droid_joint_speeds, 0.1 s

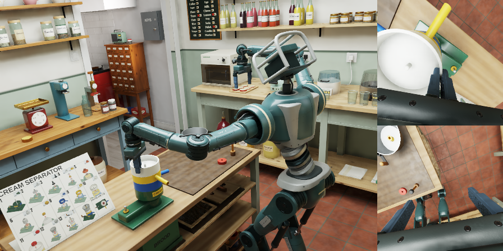R joints 138 32 -119 80 -52 98 -140, 476 -203 397, 0 0 -100, 0 -100 0, 110. L joints 72 93 -59 72 -93 103 11, 321 662 225, 0 0 -100, -53 85 -1, 4. Torso joints 383. Base. Camera -813 1235 870, 74 -57 -35, -63 -77 -10

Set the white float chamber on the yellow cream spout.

[0.00, 0.00, 0.00, 0.00, 0.00, 0.00, 0.00, 0.00, 0.00, 0.00, 0.00, 0.00, 0.00, 0.00, 0.00, 1.00, 0.000, 0.000, 0.000, 0.00]
